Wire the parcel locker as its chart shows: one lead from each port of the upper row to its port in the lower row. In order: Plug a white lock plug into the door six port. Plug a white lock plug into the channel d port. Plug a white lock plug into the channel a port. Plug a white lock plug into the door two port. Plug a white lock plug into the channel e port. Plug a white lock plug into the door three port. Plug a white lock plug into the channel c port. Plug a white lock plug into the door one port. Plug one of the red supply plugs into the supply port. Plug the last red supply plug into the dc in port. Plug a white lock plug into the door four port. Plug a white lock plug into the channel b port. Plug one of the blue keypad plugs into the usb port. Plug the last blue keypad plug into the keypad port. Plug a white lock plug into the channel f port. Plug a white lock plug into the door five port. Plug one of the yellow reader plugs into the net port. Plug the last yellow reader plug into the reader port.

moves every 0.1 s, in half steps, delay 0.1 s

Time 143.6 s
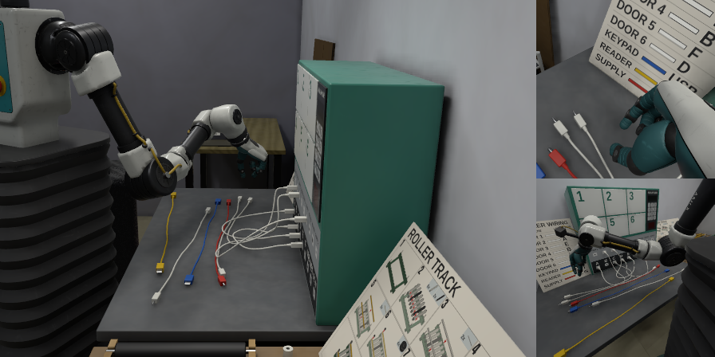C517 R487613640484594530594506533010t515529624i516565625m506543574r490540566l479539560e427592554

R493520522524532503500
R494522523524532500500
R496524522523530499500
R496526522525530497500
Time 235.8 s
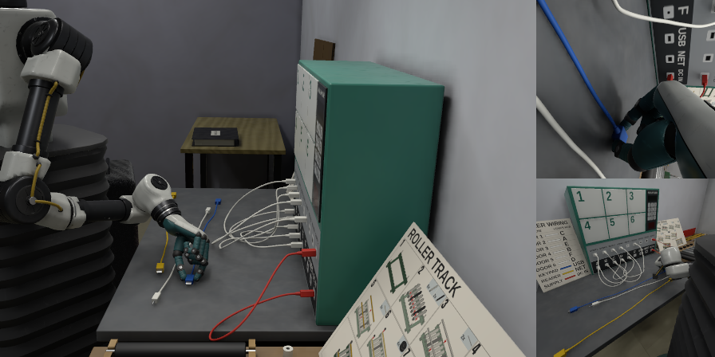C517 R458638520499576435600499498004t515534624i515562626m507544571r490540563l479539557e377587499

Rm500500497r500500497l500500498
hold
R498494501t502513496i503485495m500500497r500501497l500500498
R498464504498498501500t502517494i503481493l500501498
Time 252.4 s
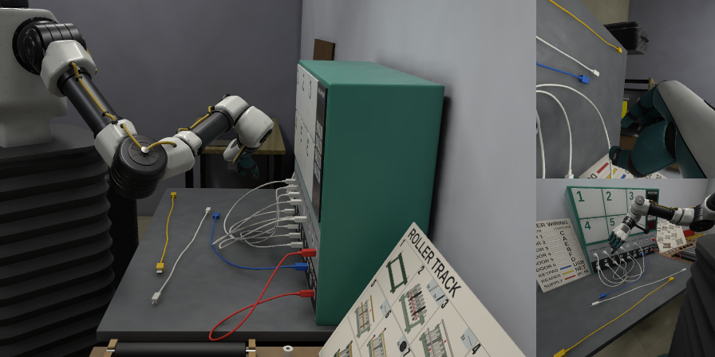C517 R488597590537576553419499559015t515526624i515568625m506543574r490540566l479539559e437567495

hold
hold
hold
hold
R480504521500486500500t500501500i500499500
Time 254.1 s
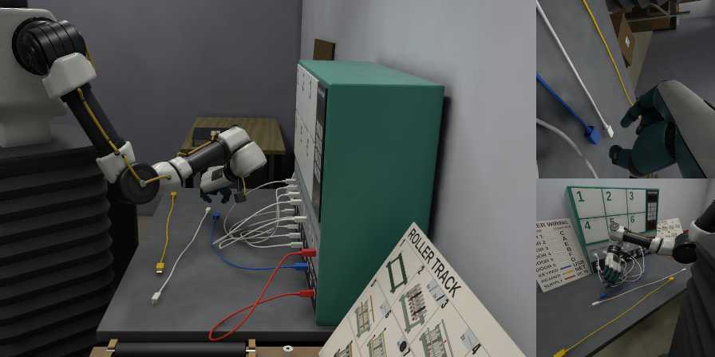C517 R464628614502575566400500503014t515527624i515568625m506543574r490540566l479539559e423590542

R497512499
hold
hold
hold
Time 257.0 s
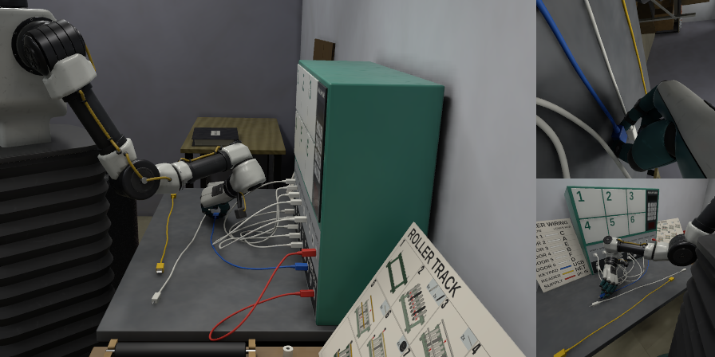C517 R464638619502575566400500503004t515534624i515561626m507544567r490540559l479540553e422589548

R498450462t502516495i503483494m500500497
R505424458500506500500t501511497i502489497m500500497r499501498l500501499
R512410465500512500500t501513496i502487496m500501498l500501499
R526408470500520500500t502515495i502485495
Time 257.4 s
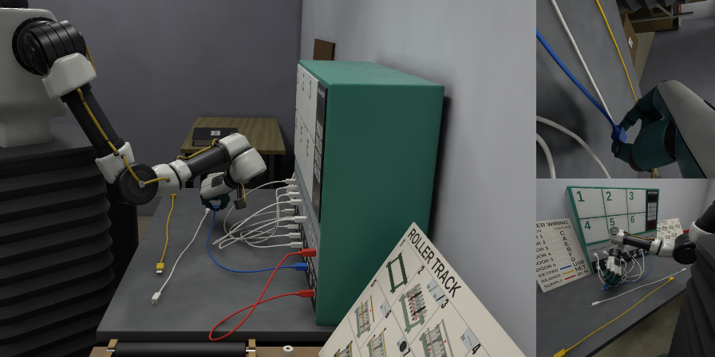C517 R466624611505576565400500508005t515533624i516561626m507544563r490541556l478542551e424590537

R536412471500526500500t502517494i502483494r500502499
R543418468501532502500t502519494i503481493
R547424465501534502500t502519493i503480492
R548434464500536500500
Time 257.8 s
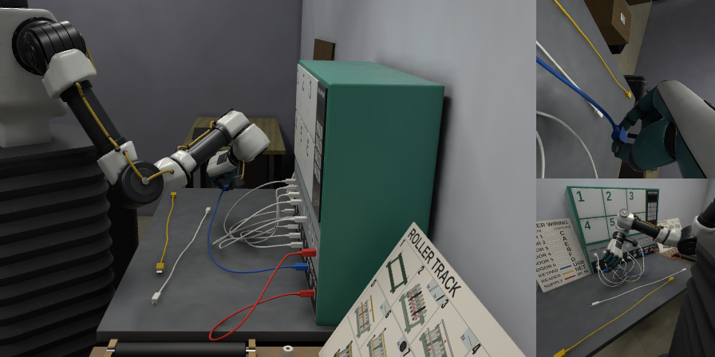C517 R475608604519576562404500529004t515534624i515561626m507545563r490543556l478542551e431584521

R547444465502536499500
R548452467502536499500
R546460468502534499500t502517494i503483494
R530474480500522500500t502519493i503481493
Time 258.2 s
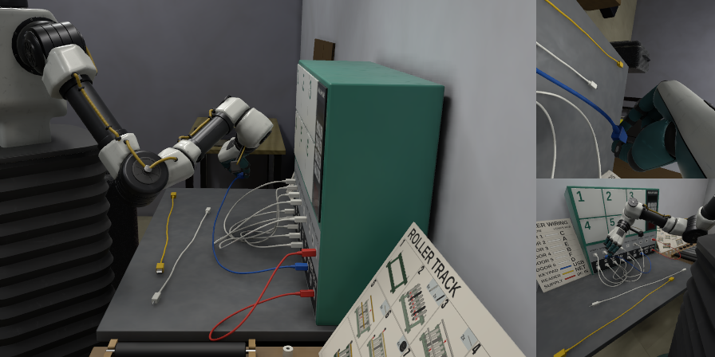C517 R486598597534576556415500552005t515533624i515561626m507545563r490543556l478542551e436576506

Rt502518494i503483494
Rt502512496i502488496
Rt501509497i501491497
hold
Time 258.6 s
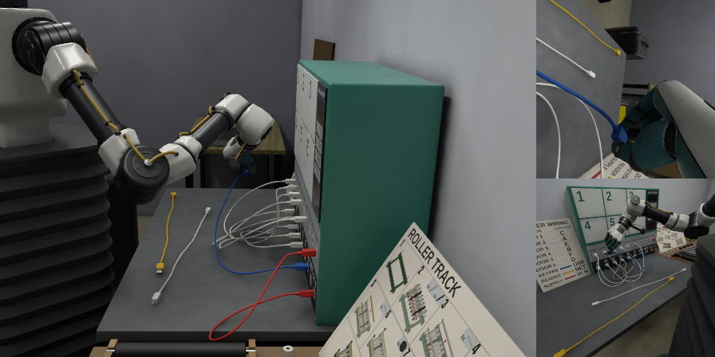C517 R487597596536576555417500555005t515533624i515561626m507545563r490543556l478542551e437574505

hold
hold
B500500494
B500500480
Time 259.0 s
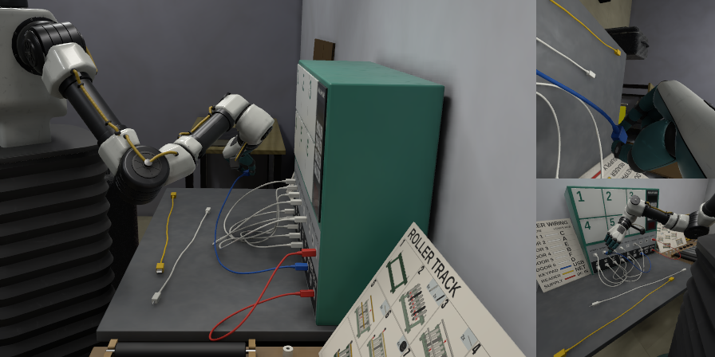C517 R488597595536576554417500555005t515533624i515561626m507545563r490543556l478542551e436574504

B500500463
B500500449
B500500437
B500500431
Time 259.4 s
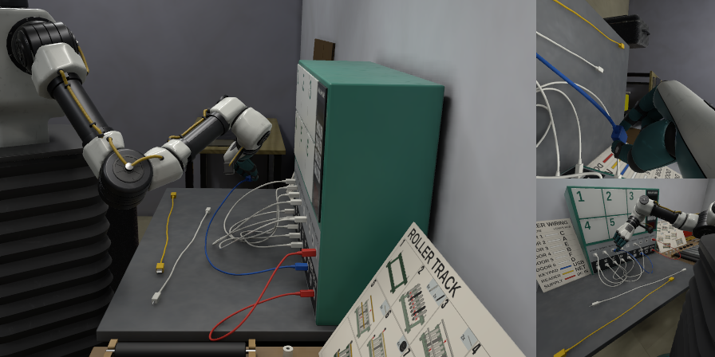C517 R490597577543576549425500566005t515533624i515561626m507545563r490543556l478542551e427574494

B500500429
B500500432
B500500438
B500500450
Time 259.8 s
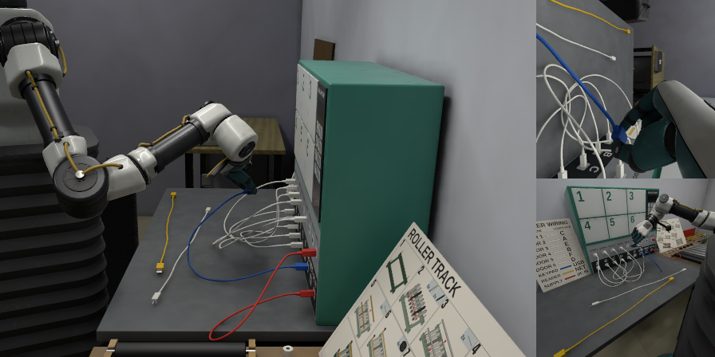C517 R489597550552576540440500580005t515533624i515561626m507545563r490543556l478542551e411574481

B500500464
B500500482
hold
hold
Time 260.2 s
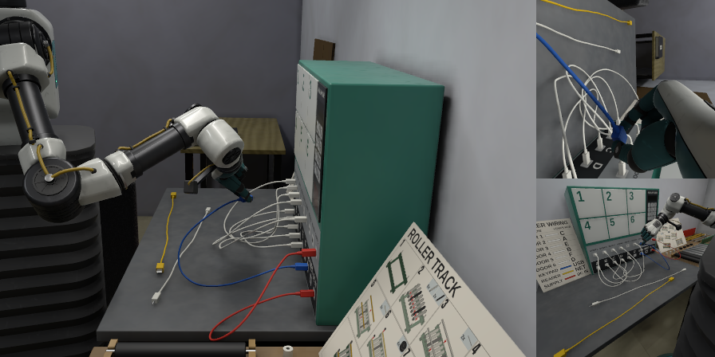C517 R487597541555576536445500584005t515533624i515561626m507545563r490543556l478542551e405574478

hold
hold
hold
R504498478500516500500
R513498455500532500500
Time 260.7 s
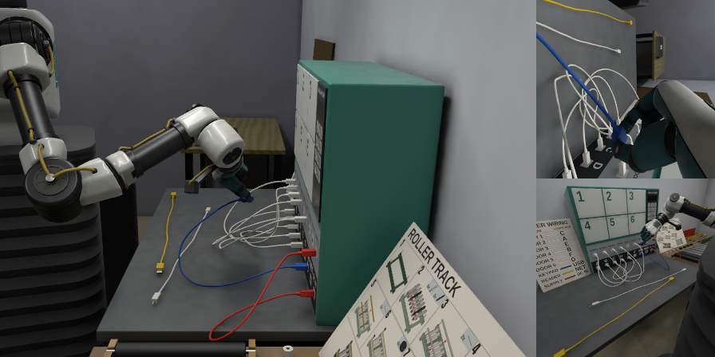C517 R488597541555576536446500584005t515533624i515561626m507545563r490543556l478542551e404573476

R518500441500540500500t502511497i502489497
R525500441501540497500t501510498i501490497
R536502443499540498500
R549502447500540500500i502489497
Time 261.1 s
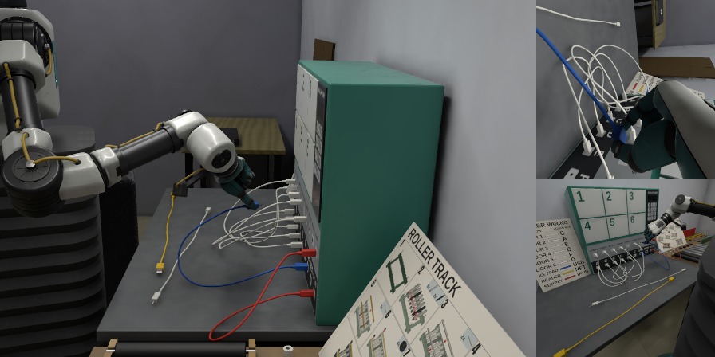C517 R493598528563575519471500596005t515533624i515561626m507545563r490543556l478542551e399565465

R565512453500538500500t501513496i502487496
R578524461499532498500t501515495i502485495
R577534478499518498500t502516494i503484494
R567536495t502518494i503482494
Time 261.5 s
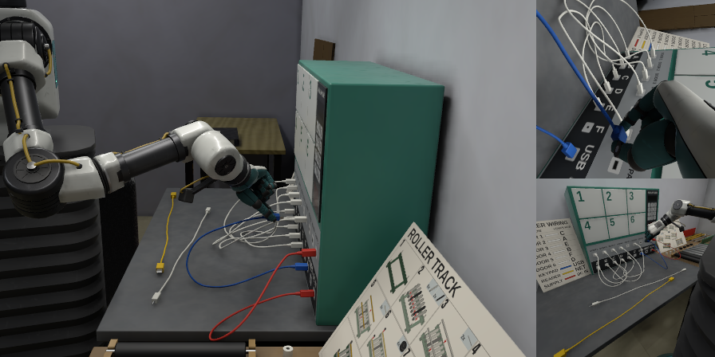C517 R507602517565576503495500600005t515534624i515561626m507545563r490543556l478542551e404572474

R538522506t502519493i503480492
R512506506i503480493
Rt502516495i503483494
R496496501t501511497i502489497
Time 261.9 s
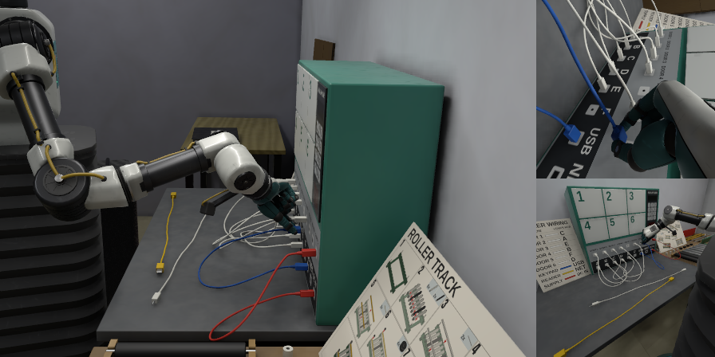C517 R514606517566576502496500600004t515534624i515561626m507545563r490543556l478542551e408575480

R497496502500502500500t501509498i502490497
hold
R499496503i501490497
Rt501510497
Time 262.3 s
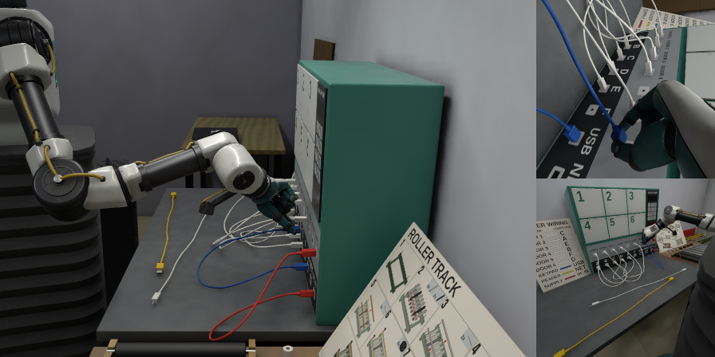C517 R514606517565576502497500600005t515533625i516561626m507545563r490543556l478542551e408575481

hold
R506494501503500501500t501509498i501492498r500500501
R511492502504502502500t501508498m500500501l500500501
R513494501504502502500r500499501
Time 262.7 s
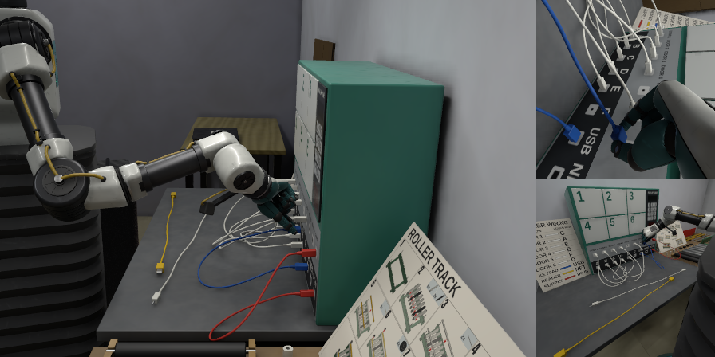C517 R515605517565576503497499600005t515533625i515562626m507545563r490543556l478542551e409575481

R509496503t500507498m500499502r500499501l501499501
R508496502500498500500i501492498r500499501l501499501
R507498500497498499500m500500502r500500501l501499501
R507496500497498499500r500500501
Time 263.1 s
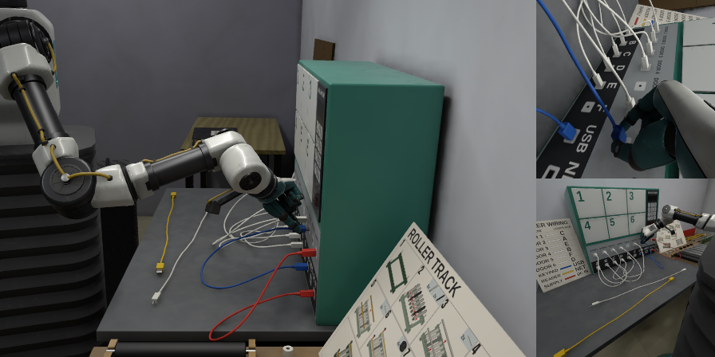C517 R517605517564576504497498600005t515533625i515562626m507544565r490542558l479541552e411575483

R506496501497498499500i501491497
R506496501497498499500t500508498i502490497
Rt500510497i502489497m500500499r500501499l500501499
Rt500511497i502488497m500500498r500501498
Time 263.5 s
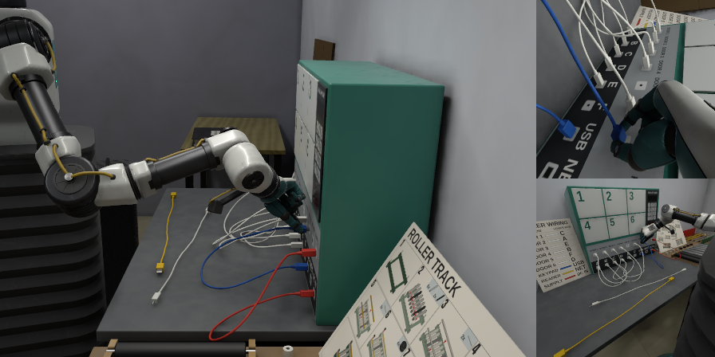C517 R518605517564576503496500600005t516533625i516561626m507545566r490542558l479541553e412574484

Rt499512496i501487496
Rm500500498l500500499
Rt500519493i503480492m499500500
R507498500497498499500t502529487i506470486
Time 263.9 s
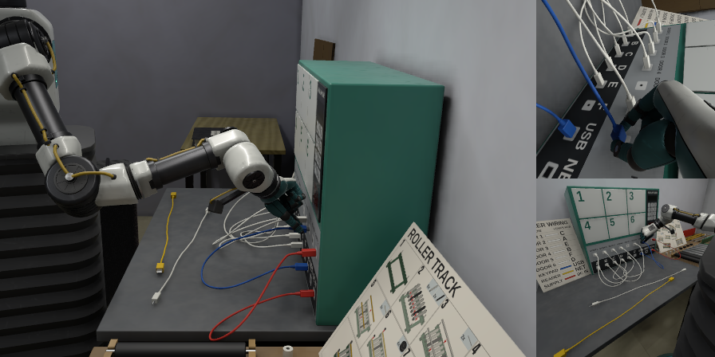C517 R518605517564576503496500600005t516534624i515561626m507545563r490543557l478541551e412574484

R510498500496496498500t503534484i507466482
R512496499496496498500i507466482m500500499
R513498498496496498500
R513498498496496498500
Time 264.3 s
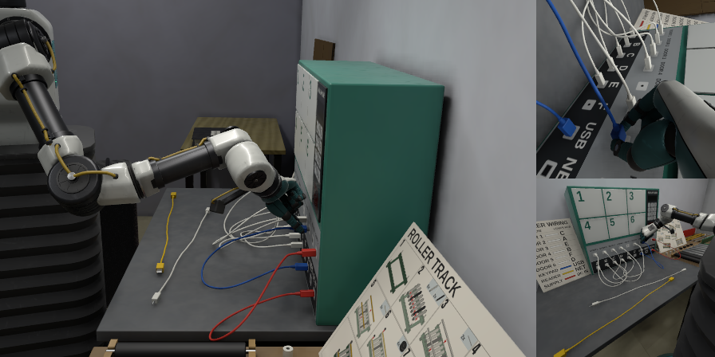C517 R519605517565576503493502600003t517535624i516561626m506545564r490543556l478541551e414574485

R516498499497498499500
R516498499497500499500
R519498499
R519500499
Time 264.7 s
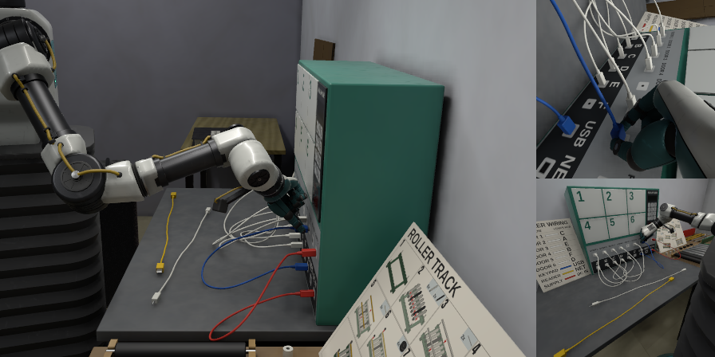C517 R519605517564577504491503600003t518535624i516561626m506545563r490543556l478541551e415574486

R520500498t500533485r499500499
Rt502533484
hold
hold
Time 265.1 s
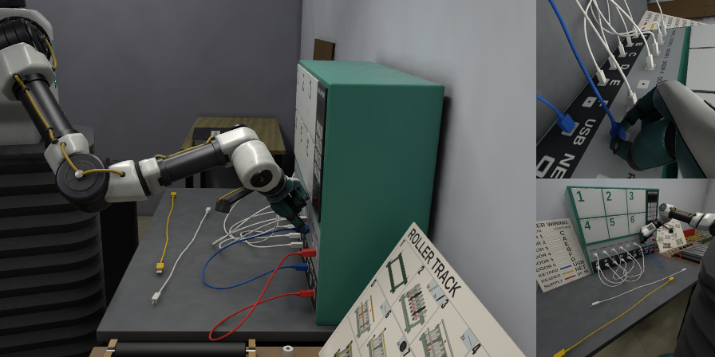C517 R520605517564577504491503600003t519535624i516561626m506545563r490543556l478541551e416574487

R512498499501502497500
R507498503506508498500t500528487i506469485
R499498506510514500500t500525490i505472488
R496498505509512499500t499523491i504475489
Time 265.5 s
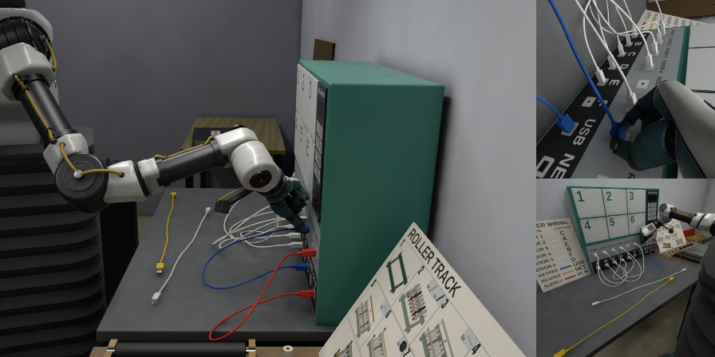C517 R520605517564577504494500600003t518535624i515561626m506545563r489543556l478541551e414574486

R493496505t501521492i504477491
Rt501521492i503478491
Rt502520493i502479492
Rt502517494i503483494
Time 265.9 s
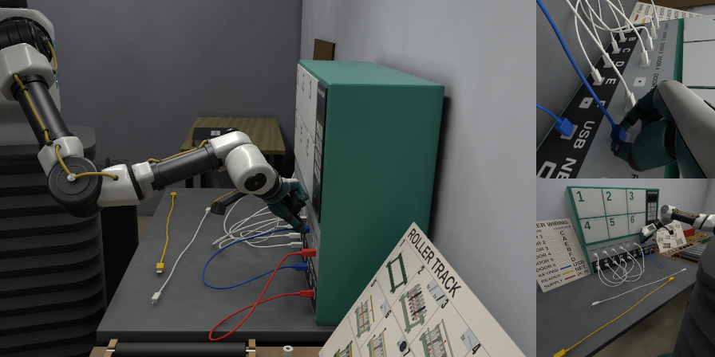C517 R520605517565576503498498600004t516534624i515561626m506545563r489543556l478541551e413575484

R497496502t502511497i502489497
Rt501507498i501493498
Rt500503499i500497499
Rt500499500i500501500
Rt500497500i500503500
Rt500496500i500505500
Rt500493499i499506499m500501503r500500503l500500503
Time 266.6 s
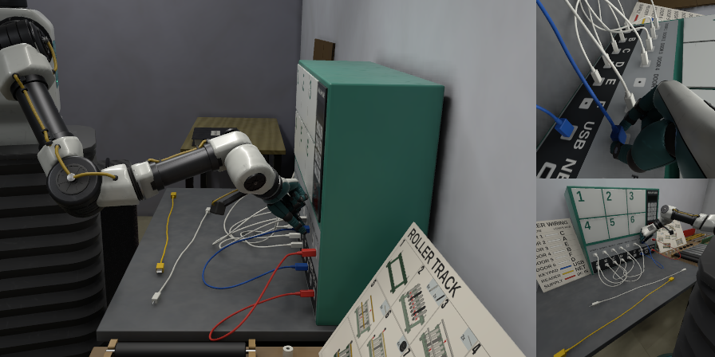C517 R519605517565576503498498600009t516530625i516563626m506545563r489543556l478541551e412575484

Rt500495500m500499504r500499504l500499503
Rt500497500i500502500m500499508r500498507l501497504
R494492502m500500505r500499504l501498505
R476472500t500501500i500499500m500501504r500501504l500500503
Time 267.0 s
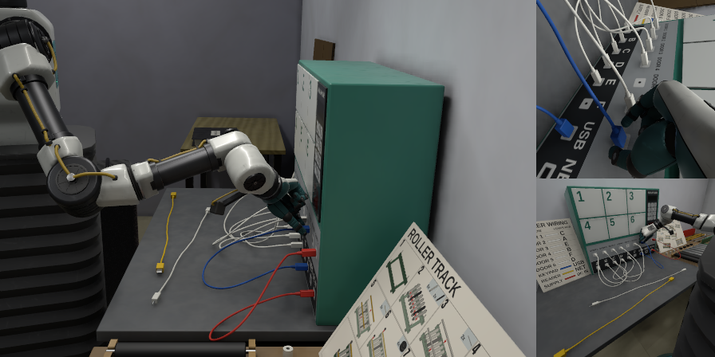C517 R519605517565576503498498600016t515525624i515569625m506543569r490541561l478539555e412575484

R451450500500502500500m500500502r500500502l500501503
R431438502500504500500m500500502r500500502l501500502
R422440507500508500500m500500502
R423462519498520501500m500500502r500499501
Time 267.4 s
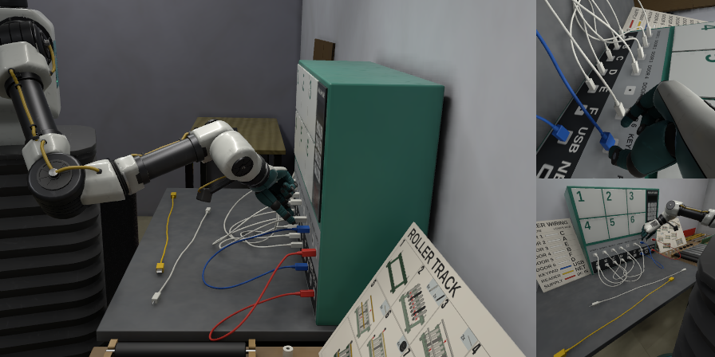C517 R509596517565576502500498600015t515526624i515568625m506544572r490541565l478539559e403568469

R428486530498530501500r500499501
R436504534500534500500m500500502
R446512530502536499500
R450516522500536500500
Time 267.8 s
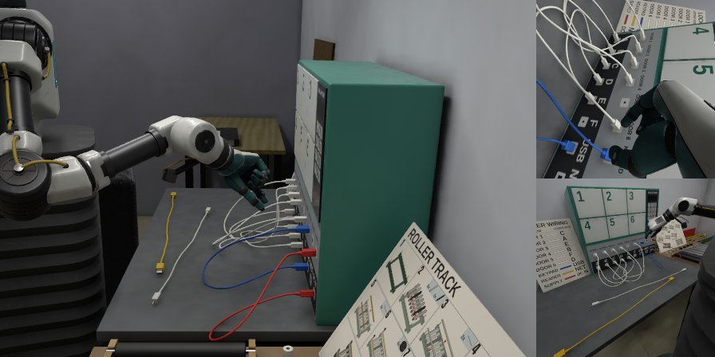C517 R495594522564576488521498598015t515526624i515568625m507544574r490540566l479539559e390574470

R452518511500536500500
R452518497497538499500
R451520485497538499500
R452520472497536499500
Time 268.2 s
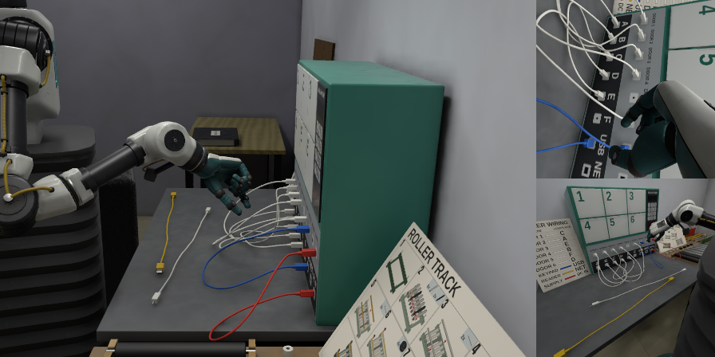C517 R484598522559576472546498589015t515526624i515568625m507544574r490540566l479539559e378586483

R453522460498536501500
R455524449498536501500
R454524444499536498500
R454524440499538498500
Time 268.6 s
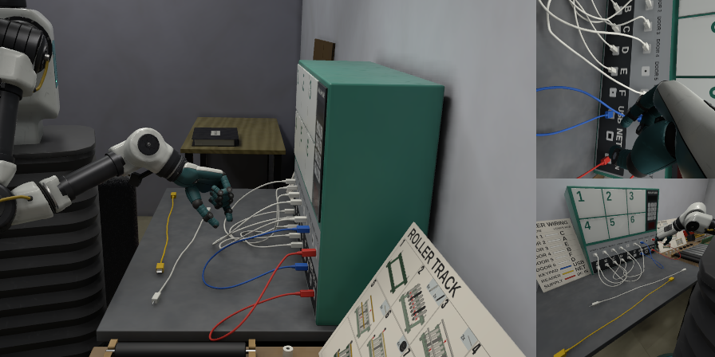C517 R474603512549576457567499574015t515526624i515568625m507544574r490540566l479539559e365585481

R457522445498534501500
R475514467498522501500
R492504488
hold
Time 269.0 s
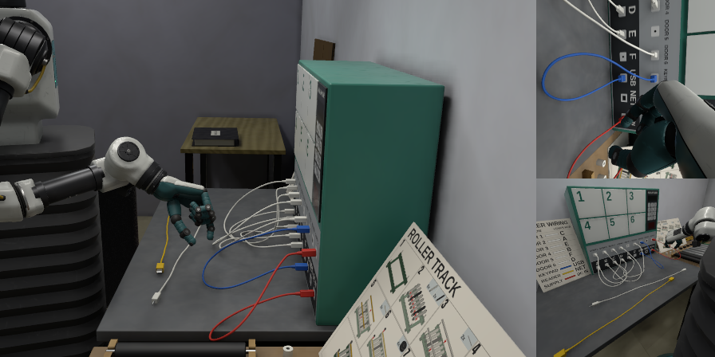C517 R466607502540576449580498560015t515526624i515568625m507544574r490540566l479539559e359581476

hold
hold
R501498504
B500500505
